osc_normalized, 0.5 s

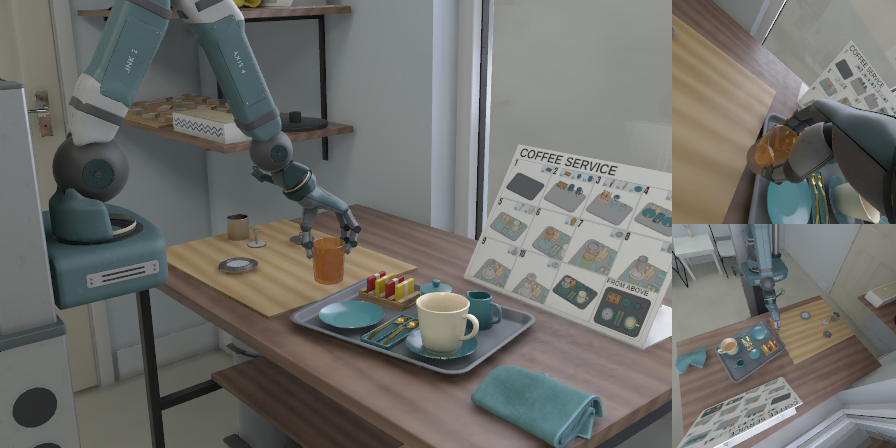R 480 -30 111, 0 1 -100, 99 -12 0, 56, tips 16 12 124, 22 83 125, 4 83 125. Base. Camera -287 -1201 586, 53 79 -29, 83 -56 -2

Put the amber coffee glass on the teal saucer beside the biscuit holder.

[-0.126, -0.553, -0.061, -0.002, -0.002, -0.343, 0.14, 0.000, 0.000, 0.000, 0.000, 0.000, 0.000, 0.000, 0.000, 0.000, 0.000, 0.000, 0.000]
